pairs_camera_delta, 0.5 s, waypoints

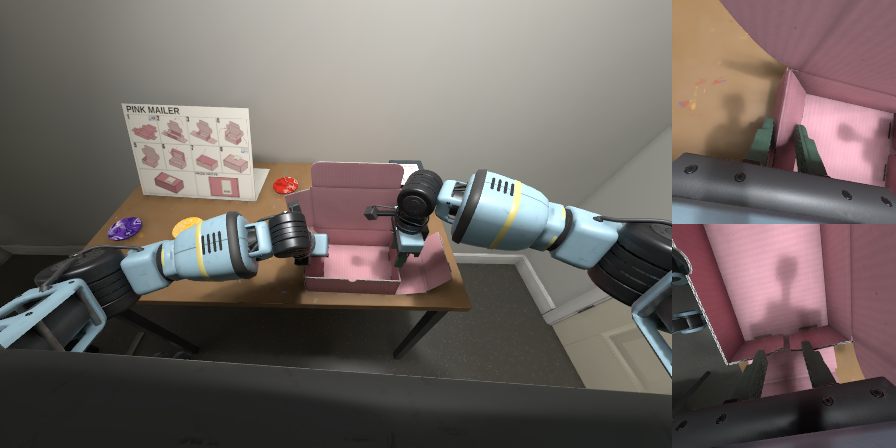R 157 77 603, -1 64 77, 2 -77 64, 45. L -64 75 632, 10 26 96, 99 0 -11, 28. Base. Camera 1373, 0 -65 -76

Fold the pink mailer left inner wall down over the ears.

R: position x=+1 y=+7 z=+7 rotation rx=-0.5 ry=+0.0 rz=-0.1 grip=+1 | L: position x=-8 y=+15 z=+22 rotation rx=+4.5 ry=-4.0 rz=+1.0 grip=-28 | base forward=+0 left=+0 turn_left=+0.0
